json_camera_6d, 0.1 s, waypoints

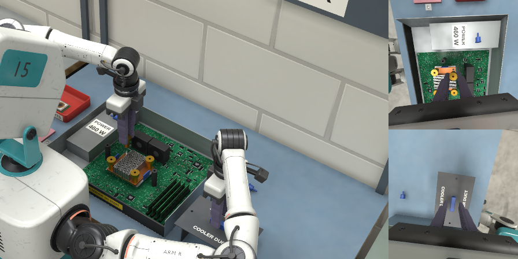R 66 222 1544, -7 75 66, -56 52 -65, 35. L -192 19 1733, -7 75 66, 46 -57 68, 23. Base. Camera 1265, 7 -75 -66
{"right": {"position": [0.066, 0.222, 1.544], "rotation": [0.829, 0.410, -0.381, -0.556, 0.522, -0.647], "gripper": 0.035}, "left": {"position": [-0.192, 0.019, 1.733], "rotation": [-0.885, -0.352, 0.306, 0.461, -0.566, 0.683], "gripper": 0.023}, "base": [0.000, 0.000, 0.000]}

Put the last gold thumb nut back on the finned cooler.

{"right": {"position": [0.066, 0.222, 1.544], "rotation": [0.829, 0.410, -0.380, -0.555, 0.523, -0.647], "gripper": 0.034}, "left": {"position": [-0.194, 0.030, 1.744], "rotation": [-0.895, -0.340, 0.290, 0.441, -0.573, 0.690], "gripper": 0.000}, "base": [0.000, 0.000, 0.000]}
